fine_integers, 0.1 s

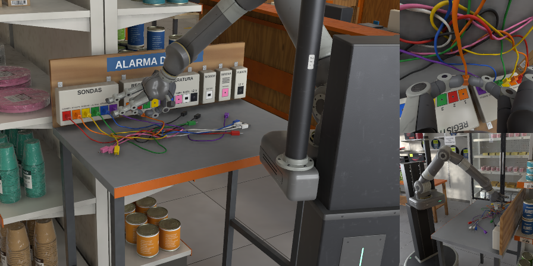R 596 455 58, 32 42 -85, -36 88 30, 8, tips 0 -18 157, 30 125 157, 0 14 159, -30 126 155. Camera -1175 636 687, 91 -20 -36, -20 -98 4
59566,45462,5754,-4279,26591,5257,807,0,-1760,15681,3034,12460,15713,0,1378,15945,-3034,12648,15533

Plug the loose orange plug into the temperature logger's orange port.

62109,46359,5608,-4279,26415,5269,0,0,295,14355,3034,12548,15629,0,-1939,13491,-3034,12615,15552
